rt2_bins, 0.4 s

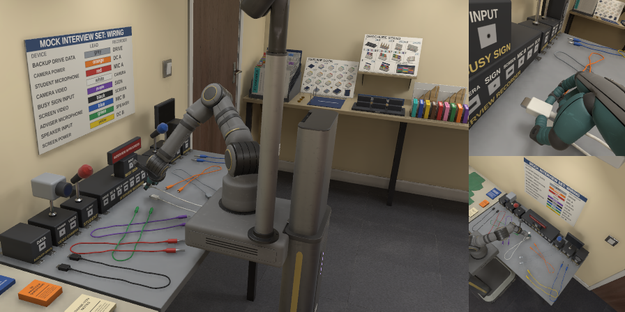R 496 -157 48, 52 -2 -85, -5 -100 0, 8, tips 15 24 90, 15 52 92, 6 37 53. Base. Camera -336 1226 806, 31 -88 -36, -94 -34 4

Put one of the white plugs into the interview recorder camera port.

0 155 141 119 128 128 134 255 128 128 128 128 128 128 128 128 128 128 128 128
